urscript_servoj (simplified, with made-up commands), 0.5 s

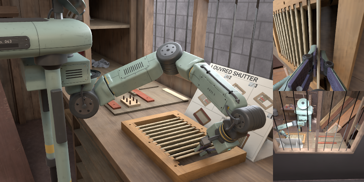R joints 17 118 115 86 -123 -110 -91, 552 -310 52, -1 65 -76, 0 -76 -65, 6. Torso joints 618. Base. Camera -23 -921 541, 43 84 -32, 89 -45 1
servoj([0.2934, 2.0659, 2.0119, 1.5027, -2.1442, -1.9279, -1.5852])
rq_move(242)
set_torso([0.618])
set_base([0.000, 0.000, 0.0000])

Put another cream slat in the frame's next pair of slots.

servoj([0.2632, 2.0656, 2.0314, 1.5629, -2.1374, -1.8803, -1.5980])
rq_move(254)
